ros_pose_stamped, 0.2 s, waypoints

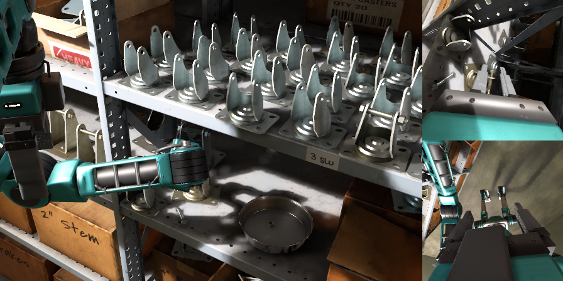R 345 -33 347, 0 0 -100, 0 -100 0, 94. L 557 258 103, -1 82 -57, 36 53 77, 25. Camera 450 -533 684, 19 82 -55, 97 -23 1
right_pose: {position: {x: 0.3455, y: -0.0335, z: 0.3474}, orientation: {x: -1.000, y: 0.000, z: 0.000, w: 0.000}}
right_gripper: {position: 0.0940}
left_pose: {position: {x: 0.5570, y: 0.2582, z: 0.1034}, orientation: {x: -0.159, y: -0.871, z: -0.456, w: 0.091}}
left_gripper: {position: 0.0248}

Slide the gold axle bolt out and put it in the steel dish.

right_pose: {position: {x: 0.3453, y: -0.0333, z: 0.3466}, orientation: {x: -1.000, y: 0.000, z: 0.000, w: 0.000}}
left_pose: {position: {x: 0.5578, y: 0.2623, z: 0.1014}, orientation: {x: -0.160, y: -0.871, z: -0.456, w: 0.091}}
left_gripper: {position: 0.0218}
